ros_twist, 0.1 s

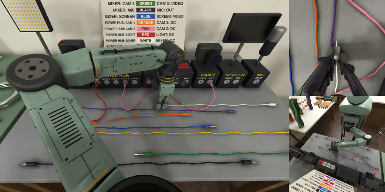R 652 -74 841, -1 5 -100, 99 11 0, 10. Base. Head 0 46. Camera 236 0 1323, 70 0 -72, 0 -100 0

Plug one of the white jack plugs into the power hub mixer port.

twist: {linear: {x: 0.000, y: 0.020, z: 0.160}, angular: {x: 0.00, y: 0.00, z: -0.44}}
gripper: {position: 0.000}
cmd_vel: {linear: {x: 0.000, y: 0.000}, angular: {z: 0.00}}
head: {pan: 0.00, tilt: 0.00}
